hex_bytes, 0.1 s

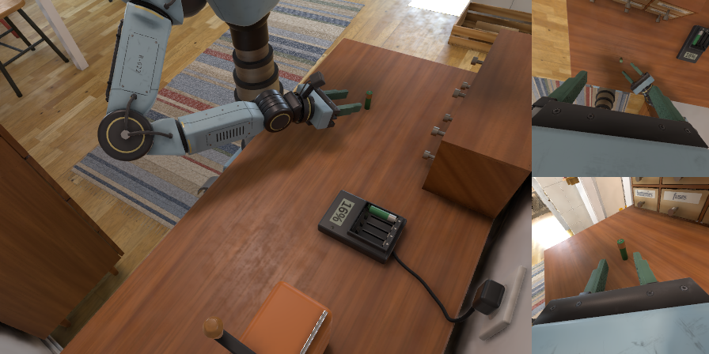R 136 596 667, 85 32 42, 44 1 -90, 45. L 223 300 675, 0 100 0, -57 0 -82, 110. Camera 640, -8 79 60, 99 11 0

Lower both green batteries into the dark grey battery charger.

80680A84D800800800965800800800800800800000
